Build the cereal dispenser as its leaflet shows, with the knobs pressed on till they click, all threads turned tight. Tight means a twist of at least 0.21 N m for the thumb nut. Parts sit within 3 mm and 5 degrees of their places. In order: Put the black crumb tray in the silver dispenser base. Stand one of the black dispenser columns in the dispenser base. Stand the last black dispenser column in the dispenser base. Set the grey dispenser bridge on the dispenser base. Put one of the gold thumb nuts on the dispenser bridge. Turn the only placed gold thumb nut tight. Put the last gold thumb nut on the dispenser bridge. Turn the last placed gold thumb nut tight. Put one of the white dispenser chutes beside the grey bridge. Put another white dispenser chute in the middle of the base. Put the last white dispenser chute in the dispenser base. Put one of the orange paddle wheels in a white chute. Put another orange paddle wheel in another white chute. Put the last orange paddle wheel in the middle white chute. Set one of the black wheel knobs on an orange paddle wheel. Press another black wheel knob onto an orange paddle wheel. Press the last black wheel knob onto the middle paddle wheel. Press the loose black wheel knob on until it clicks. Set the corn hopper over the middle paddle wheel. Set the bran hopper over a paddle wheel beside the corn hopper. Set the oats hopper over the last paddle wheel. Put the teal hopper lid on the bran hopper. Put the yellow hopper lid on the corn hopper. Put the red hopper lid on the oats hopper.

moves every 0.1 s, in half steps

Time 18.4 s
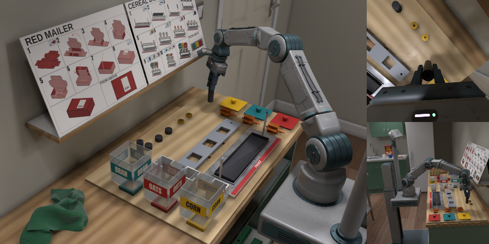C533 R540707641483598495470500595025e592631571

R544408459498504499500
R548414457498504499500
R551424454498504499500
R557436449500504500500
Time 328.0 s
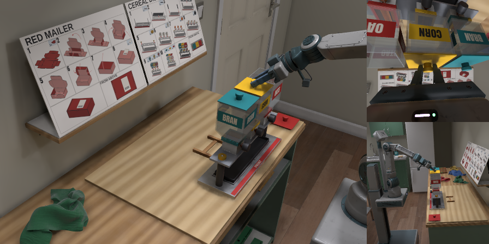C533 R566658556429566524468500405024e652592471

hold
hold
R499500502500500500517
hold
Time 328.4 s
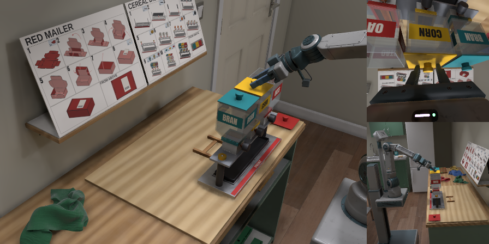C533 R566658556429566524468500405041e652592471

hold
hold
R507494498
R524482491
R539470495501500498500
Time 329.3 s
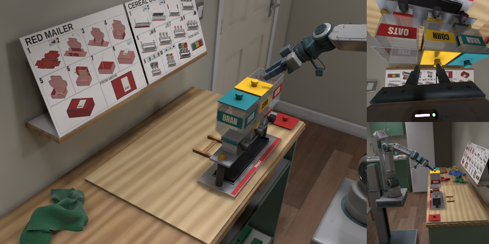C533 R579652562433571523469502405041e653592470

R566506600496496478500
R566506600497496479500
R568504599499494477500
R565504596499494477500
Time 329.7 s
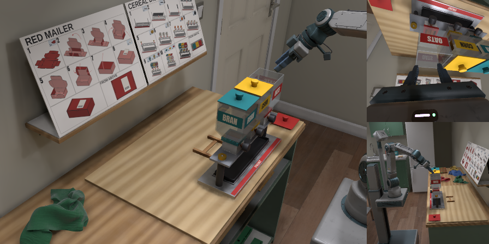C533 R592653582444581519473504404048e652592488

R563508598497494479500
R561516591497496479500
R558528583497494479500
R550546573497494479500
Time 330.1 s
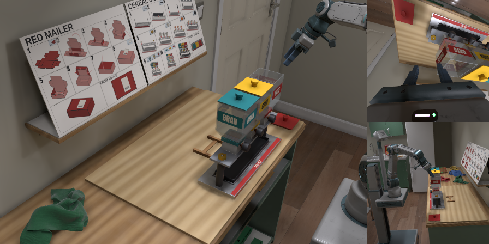C533 R605656600456589515478505403048e651596506

R543564564497494479500
R538582554496494478500e499530568
R533596545496494478500e497532564
R530606539494494479500e494534561
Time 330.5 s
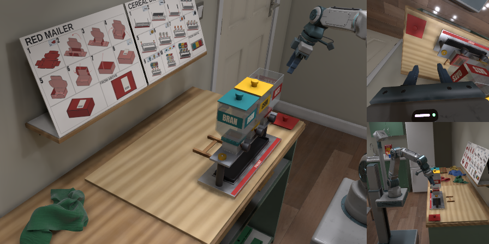C533 R613671612470595510483505402048e651603521

R527608537496494480500
R527608537497494479500
R529608536496494478500
R529610536494494479500
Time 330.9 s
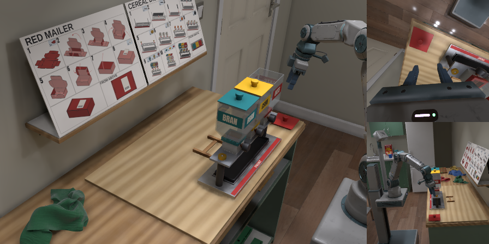C533 R619693619483598506488504401048e647611533

R529610536494494479500
R528606535496494480500
R522600530496494483500
R518590521496496486500e489552546
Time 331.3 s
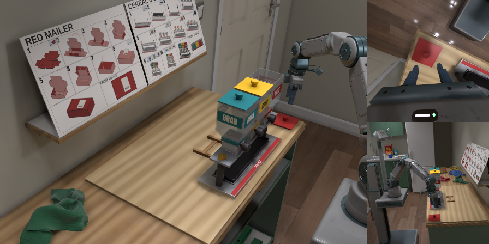C533 R624715626496600501493501400048e643622545

R512576513
R506554505500498497500
R500528500
hold
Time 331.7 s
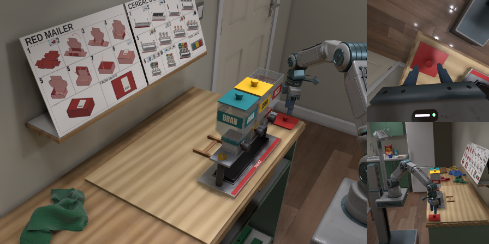C533 R626727627500600500494500400048e642628550

R500500500
hold
hold
R497514497
R495530496
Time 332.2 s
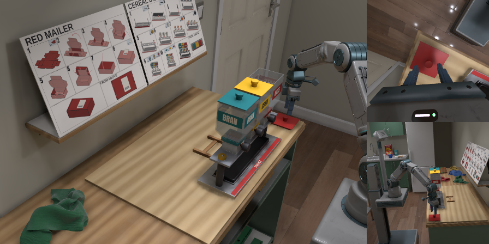C533 R626728627500600500494500400048e642628551

R494542498
R497540500
R498534499500502500500
R500528500
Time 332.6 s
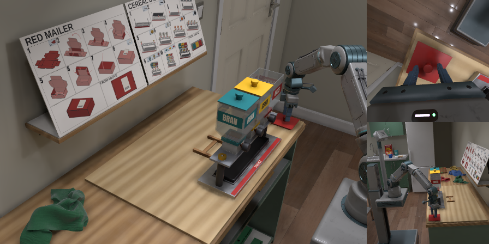C533 R625736627500600500494500400048e641632553

R500518500
hold
hold
R500498500500500500467
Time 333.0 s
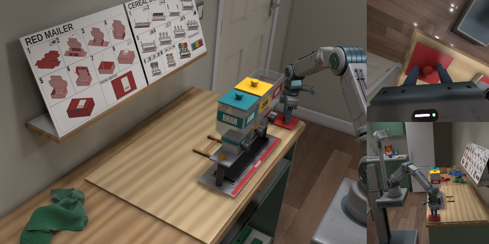C533 R625738627500600500493500400048e641633554

hold
R500500500
hold
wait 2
R498478499
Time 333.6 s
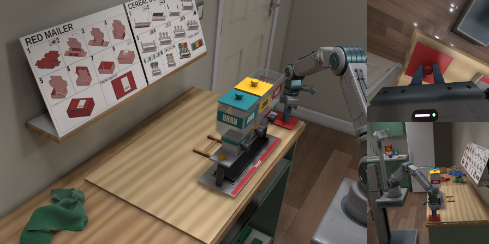C533 R625737627500600500493500400025e641633554

R498452496
R495422493
R491408489
R486396488e505456464
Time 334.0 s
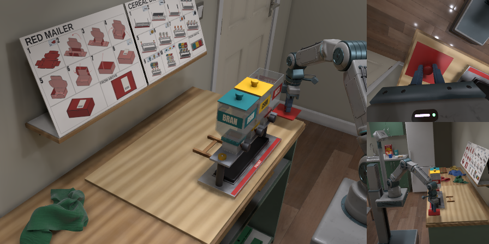C533 R624722626500600500493500400025e641626549

R486392485e506456463
R488388484e505460461
R486388485e500464463
R485388484e499468465
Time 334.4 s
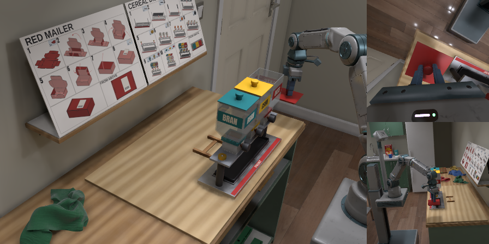C533 R621699623500600500493500400025e642618541

R486388485e498472469
R488388484e498478472
R486388485e499482477
R485390484e497486482
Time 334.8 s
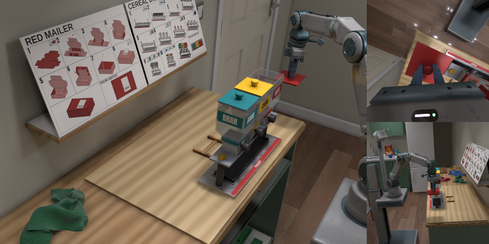C533 R618677620500600500493500400025e641613535

R485390484
R483394483
R482400479
R468422464
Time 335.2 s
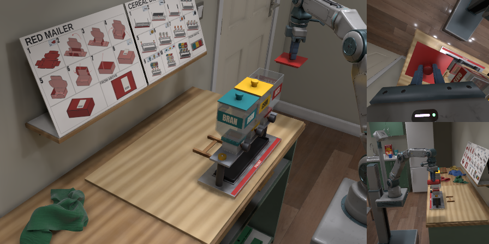C533 R615656616500600500493500400025e640612533

R453446448
R437472432
R428488424
R422498419
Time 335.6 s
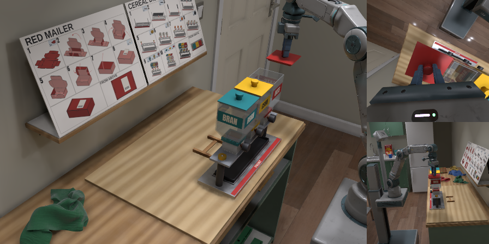C533 R602651602500600500493500400025e637606524

R425500419
R437502429
R454504444
R474504469
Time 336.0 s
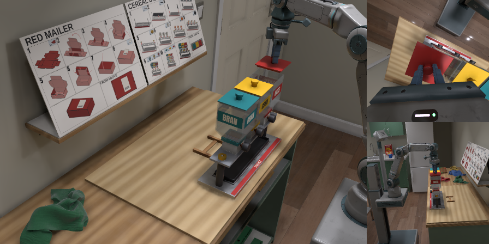C533 R590652589500600500493500400025e635602514

hold
R500500500
hold
hold
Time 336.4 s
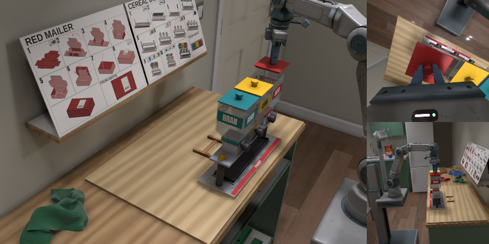C533 R589652589500600500493500400025e635601514

R486502474
R473506452
R470512447
R478518462500498503500
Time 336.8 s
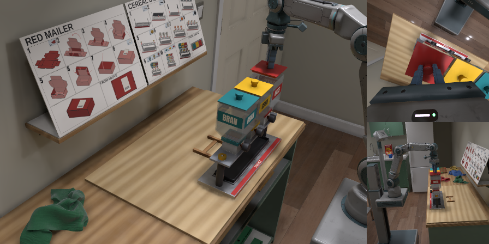C533 R585653581500600500493500400025e635599509

R489526482
R495524493
R498516499
hold
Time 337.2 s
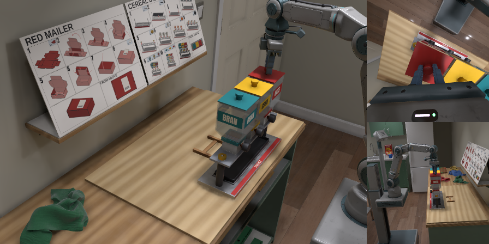C533 R584658579499600500494500400025e635599507

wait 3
R500500500
R501502498
R501506498
R500508500
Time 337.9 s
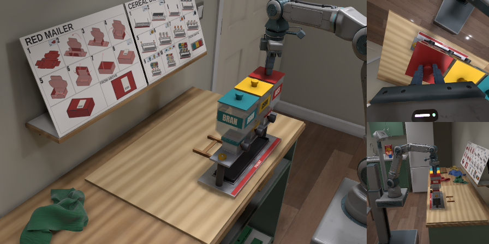C533 R584658579499600500494500400025e636599507

R500506500
hold
R500504500
hold
hold
R500500500
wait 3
R500500500500500500517
hold
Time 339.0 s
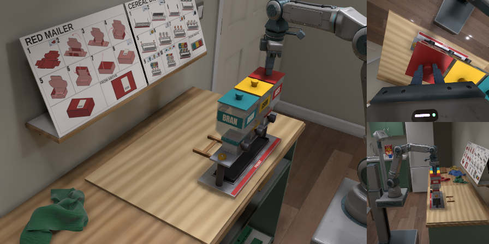C533 R584658579499600500494500400026e635599507

hold
hold
R500492500
R500472500
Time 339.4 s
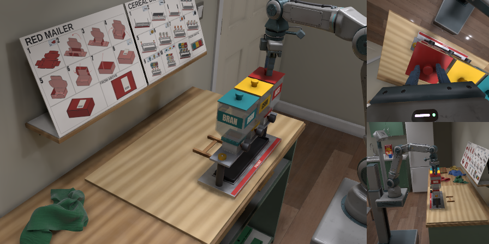C533 R584657579499600500494500400042e635599507

R507454495
R523448486
R545456470
R568468456
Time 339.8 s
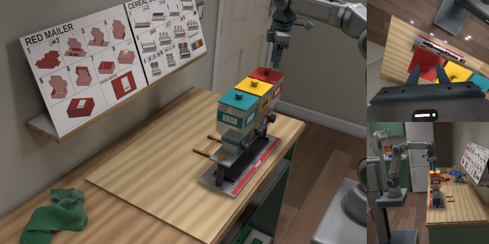C533 R589648575499600500494500400042e638597504

R580478448500500497528
R573484453
R552488465
R524494484
